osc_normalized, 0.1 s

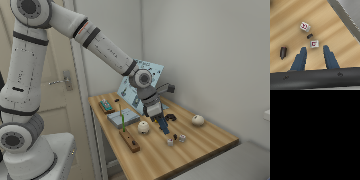R 580 -1 79, 40 -10 -91, -23 -97 0, 36. Camera 408 -517 430, 11 94 -33, 99 -13 -5

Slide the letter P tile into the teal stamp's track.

[0.002, 0.002, -0.032, 0.000, 0.000, 0.000, 0.35]
